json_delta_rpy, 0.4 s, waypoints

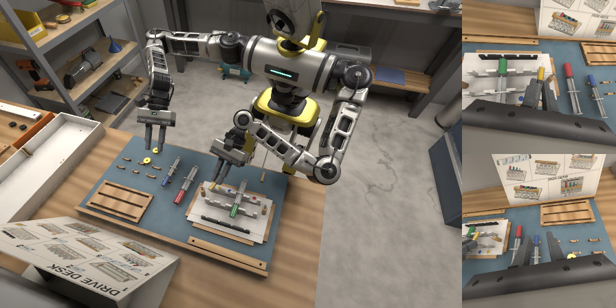R 493 -266 169, 70 25 -67, 34 -94 0, 30. L 467 -41 111, 70 -7 -71, -8 -100 1, 12. Base. Camera 804 201 771, -53 -31 -79, -49 87 -1

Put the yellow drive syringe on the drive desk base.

{"right": {"position": {"x": 0.0, "y": 0.0, "z": 0.4}}, "left": {"position": {"x": 22.1, "y": 1.1, "z": -6.9}, "rotation": {"roll": 0.6, "pitch": 0.7, "yaw": 15.3}, "grip": 0.00}}
